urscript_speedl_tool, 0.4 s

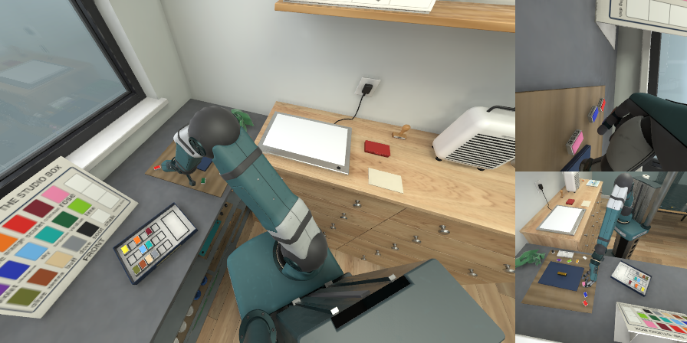R -387 658 516, -6 72 69, -100 0 -9, 26, tips 15 19 125, 15 75 125, 6 43 74. Base. Camera 710, 0 81 59, 100 0 0

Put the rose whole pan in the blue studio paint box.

speedl(in_tool([0.014, -0.002, 0.014, 0.00, 0.00, 0.00]), a=5)
rq_move(187)
set_thumb([0.000, 0.000, 0.000])
set_index([0.000, 0.000, 0.000])
set_middle([0.000, 0.000, 0.000])
set_base([0.000, 0.000, 0.000])
